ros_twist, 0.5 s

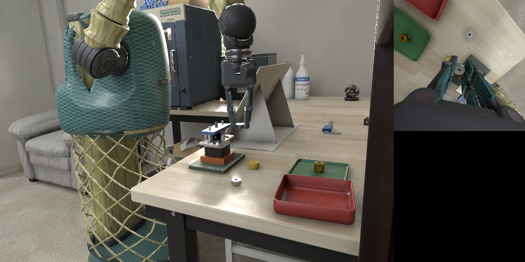R 647 -326 903, 0 1 -100, -94 -34 0, 20. Camera 901 -1020 1054, -47 85 -23, 88 47 -6

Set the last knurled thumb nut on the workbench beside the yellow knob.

twist: {linear: {x: 0.029, y: -0.028, z: -0.205}, angular: {x: 0.00, y: 0.00, z: -0.68}}
gripper: {position: 0.012}
